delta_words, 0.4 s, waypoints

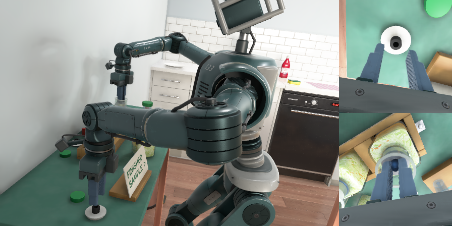R -172 340 1157, 1 100 0, 40 -1 92, 11. L -132 427 591, 0 100 0, 14 0 99, 34. Base. Camera 485, 4 31 95, 99 -11 0

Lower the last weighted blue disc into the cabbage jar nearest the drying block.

R right 1 down 1 open 15 L right 0 B500500500
